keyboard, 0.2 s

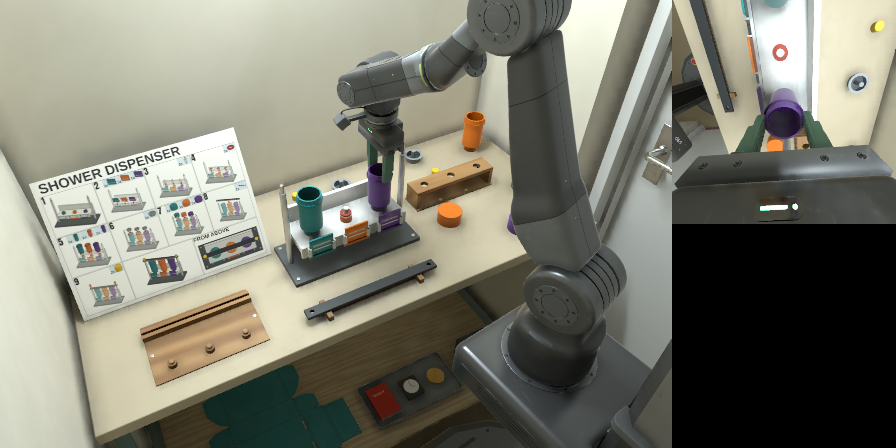R 72 715 965, 0 100 0, -45 0 89, 50. Base. Camera 907, -2 67 74, 100 3 0

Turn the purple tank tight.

> s1 e23 x10
